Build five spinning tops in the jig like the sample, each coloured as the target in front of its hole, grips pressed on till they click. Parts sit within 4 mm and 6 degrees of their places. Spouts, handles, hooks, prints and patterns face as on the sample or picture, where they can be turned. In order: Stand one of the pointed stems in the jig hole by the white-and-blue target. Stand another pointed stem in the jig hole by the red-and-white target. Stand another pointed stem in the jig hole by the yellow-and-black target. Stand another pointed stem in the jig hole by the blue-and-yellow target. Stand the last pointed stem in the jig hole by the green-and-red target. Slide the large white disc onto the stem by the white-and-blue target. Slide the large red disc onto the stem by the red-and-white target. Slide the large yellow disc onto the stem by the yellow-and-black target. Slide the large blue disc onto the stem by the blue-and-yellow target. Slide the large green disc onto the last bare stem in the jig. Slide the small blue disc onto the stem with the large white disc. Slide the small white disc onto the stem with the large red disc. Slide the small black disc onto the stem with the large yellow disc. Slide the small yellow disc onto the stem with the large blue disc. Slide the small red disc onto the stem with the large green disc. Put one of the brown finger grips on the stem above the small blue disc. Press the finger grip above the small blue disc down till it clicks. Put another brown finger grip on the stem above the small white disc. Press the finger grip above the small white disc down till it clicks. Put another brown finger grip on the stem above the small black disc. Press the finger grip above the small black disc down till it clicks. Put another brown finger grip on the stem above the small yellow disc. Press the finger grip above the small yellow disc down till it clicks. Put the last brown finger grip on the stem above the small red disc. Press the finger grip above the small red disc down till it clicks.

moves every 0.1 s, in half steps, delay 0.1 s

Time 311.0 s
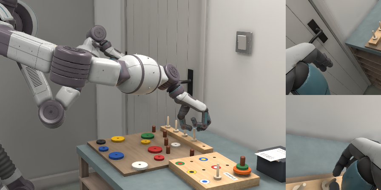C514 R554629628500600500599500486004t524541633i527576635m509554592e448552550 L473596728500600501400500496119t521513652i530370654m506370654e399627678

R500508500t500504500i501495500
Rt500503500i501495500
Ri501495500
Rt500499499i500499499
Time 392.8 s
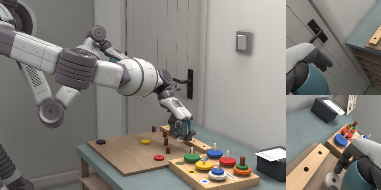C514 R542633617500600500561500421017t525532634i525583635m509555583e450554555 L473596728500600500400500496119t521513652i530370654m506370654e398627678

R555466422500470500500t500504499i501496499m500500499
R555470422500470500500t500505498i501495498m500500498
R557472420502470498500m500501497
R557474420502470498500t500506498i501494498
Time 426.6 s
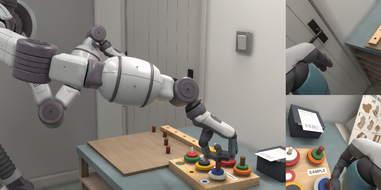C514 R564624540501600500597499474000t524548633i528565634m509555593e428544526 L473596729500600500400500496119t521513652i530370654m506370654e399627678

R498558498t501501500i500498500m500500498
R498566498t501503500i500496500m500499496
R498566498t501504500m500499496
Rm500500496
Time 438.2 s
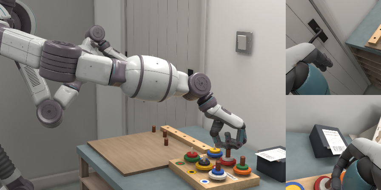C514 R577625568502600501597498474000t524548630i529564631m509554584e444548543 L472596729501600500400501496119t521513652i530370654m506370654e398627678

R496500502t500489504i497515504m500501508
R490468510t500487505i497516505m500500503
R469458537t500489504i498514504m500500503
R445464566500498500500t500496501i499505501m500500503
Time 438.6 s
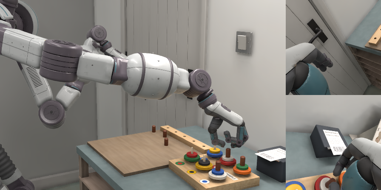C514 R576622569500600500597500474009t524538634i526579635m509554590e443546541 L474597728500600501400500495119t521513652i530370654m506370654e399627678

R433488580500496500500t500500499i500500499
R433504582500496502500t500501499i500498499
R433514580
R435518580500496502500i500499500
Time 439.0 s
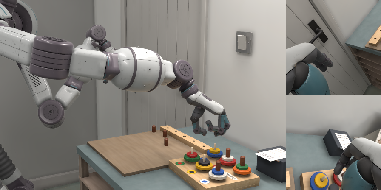C514 R562618586501600500597499476011t524536633i526581635m509554593e438543535 L473596728501600500400501496119t521513652i530370654m506370654e399627678

R433518580e496498496
R431518579500496502500e498502500
R433518582e502510504
R435528580
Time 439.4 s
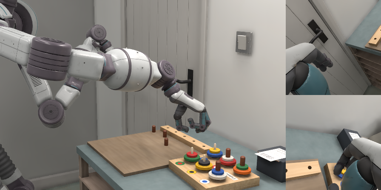C514 R547621604501600499598499479011t524536633i526580635m509554593e436544533 L473596728500600501400501496119t521513652i530370654m506370654e399626678

R437530578502498502500
R439530576500496502500
R441534572500496502500
R448536562
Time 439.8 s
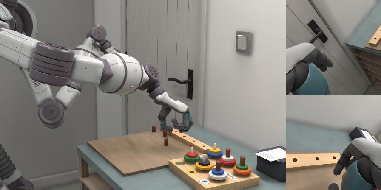C514 R534628620501600500598499481011t524536633i526580635m509554593e437548535 L473596728500600501400500496119t521513652i530370654m506370654e399627678

R464534543500498502500
R481528523
R492516510
hold
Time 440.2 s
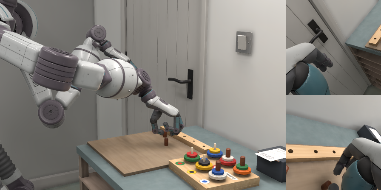C514 R527634629500600500598500482011t524536633i526580635m509554593e439552539 L473596728500600501400500496119t521513652i530370654m506370654e399627678

hold
hold
R500510500
R502520500
R500528500
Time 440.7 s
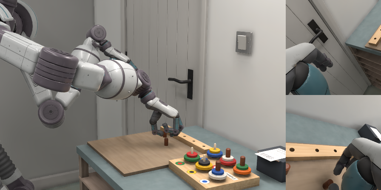C514 R527635629500600500598500482011t524536633i526580635m509554593e439553539 L473596728500600501400500496119t521513652i530370654m506370654e399627678

R500528500i500499500
R500526500t500504500i500495500
R500520500
Ri500495500
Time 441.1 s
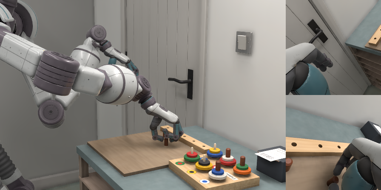C514 R527641629500600500598500482007t524538633i526577635m509554593e439555540 L473596728500600501400500496119t521513652i530370654m506370654e399627678

Rt500503500i500495500
Ri501495500
Rt500499499i500499499m500500499
Rt501501498i501498498m500500497
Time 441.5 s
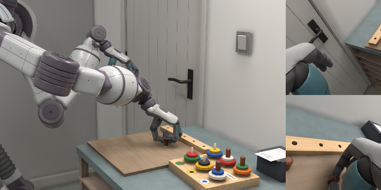C514 R527641629500600500598500482003t524540634i527573636m509554593e439556540 L473596728500600501400500496119t521513652i530370654m506370654e399627678

Rt501504497i501497497m500499496
R500500500m500499496
R500488496t500505499i500495499m500500496
R504474488m500500496
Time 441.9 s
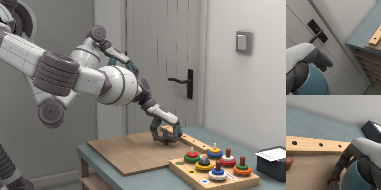C514 R527641629500600500598500482002t524540632i527573634m509553589e439556540 L473596728500600501400500496119t521513652i530370654m506370654e399627678

R515460465m500500496e489470478
R524456441500502500500t501506499i501495498m500500496e481464469
R531456423m500500496
R533462413500502500500
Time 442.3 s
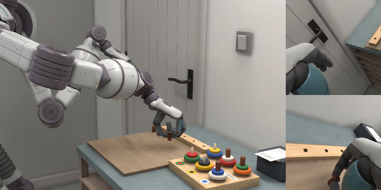C514 R531632620500600500598500481002t524541633i527572635m509554583e437550536 L473596728500600500400500496119t521513652i530370654m506370654e398626678

R537464407502504500500m500501497
R539464409502504500500
R537470407
R538474405498502500500t501505498m500501498
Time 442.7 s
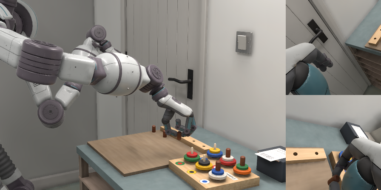C514 R539625600500600501598500479002t524541633i527573635m509555580e431545528 L473596728500600500400500496119t521513652i530370654m506370654e398626678

R540474405500504500500
R540476405500504500500e485480483
R538480405500504498500e489482486
R537484407
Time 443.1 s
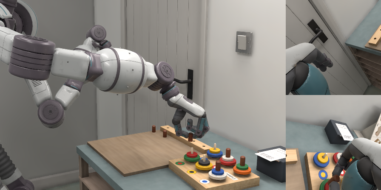C514 R547619579500600500597500477003t524541633i527573635m509556578e427541524 L473596728500600500400500496119t521513652i530370654m506370654e398627678

R535492409500502500500
R533496419500502500500
R524508443
R513514468498502498500
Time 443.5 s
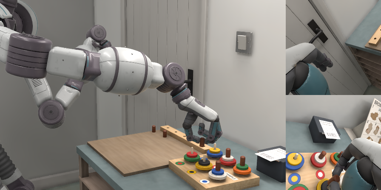C514 R555618560500600501597501475003t524541633i527573635m509556578e425540522 L473596728500600501400500496119t521513652i530370654m506370654e399627678

R506512488
hold
hold
hold
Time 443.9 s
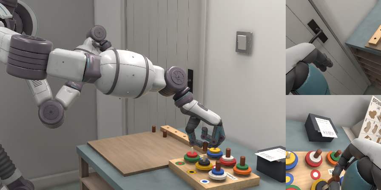C514 R556620558500600500597500474003t524541633i527573635m509556578e425541523 L473596728500600501400500496119t521513652i530370654m506370654e399627678

R500512500
R500524500
R500528500
R502524500
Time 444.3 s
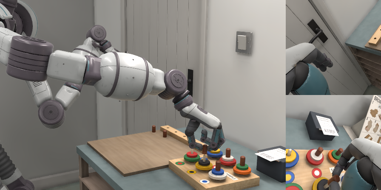C514 R556623558500600500597500474003t524541633i527573635m509556578e425542523 L473596728500600501400500496119t521513652i530370654m506370654e399627678

R500526500
R498528500t501504498i500496498
R500518500t500501499i500499499
R500506500t500499500i500501500
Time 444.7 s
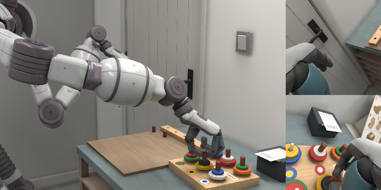C514 R556629558500600500597500474003t524541633i527573635m509556578e426545524 L473596728500600501400500496119t521513652i530370654m506370654e399627678

R500502500
Rt500499500i500501500
Rt500499500i500501500
Rt501497500i500503500
Rt500495501i499506500m500499504
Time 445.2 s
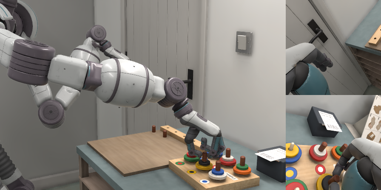C514 R556629558500600500597500474006t524539633i527574635m509556578e426545524 L473596728500600501400500496119t521513652i530370654m506370654e399627678

Rt500496500m500499507
Rt500499500m500500507
R500496500t500501500m500500508
R500486500m500500507
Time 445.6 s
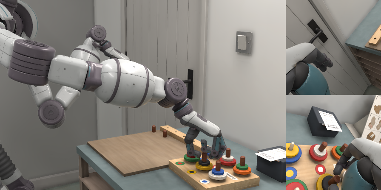C514 R556629558500600500597500474012t524535633i526580636m509555585e426545524 L473596728500600501400500496119t521513652i530370654m506370654e399627678

R500476500t500502500i500498500m500500506
R498470498t501505500i501495500
R498472498i501495500
R498482498t500503500i501495500
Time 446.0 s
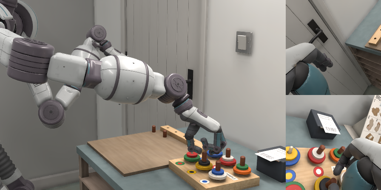C514 R556625558501600500597499474008t524538633i526578636m509555592e425543523 L473596728500600501400500496119t521513652i530370654m506370654e399627678

Rt500502500i501495500
Ri500495500
R500502502t500503500i500495500
R500504502t499504500i500495500
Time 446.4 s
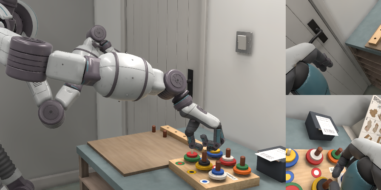C514 R556622557500600500597500474001t525542633i527572636m509555593e425542523 L473596728500600501400500496119t521513652i530370654m506370654e399627678

R500506500t500504500i501495500
R500508500t500504500
R500508500t500504500
R500514500t500504500
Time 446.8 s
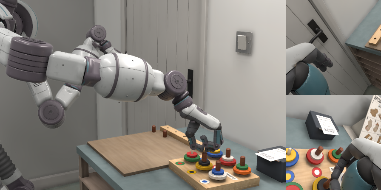C514 R556623557500600500597500474000t524546634i528566636m509555593e425543523 L473596728500600501400500496119t521513652i530370654m506370654e399627678

R500522500t500505500
R498534500500500502500t500501499i500498500e506506506
R498548498t500502499i500496499m500500497e508508508
R500556498t501504498i501494498m500499496
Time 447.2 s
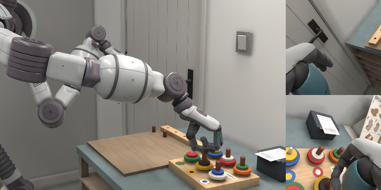C514 R556624558501600500597499474000t524549633i528565634m509555593e426543523 L473596729500600500400501496119t521513652i530370654m506370654e398627678

R498560498t501504499
R496560496m500500496
Ri500496501m500500496
hold
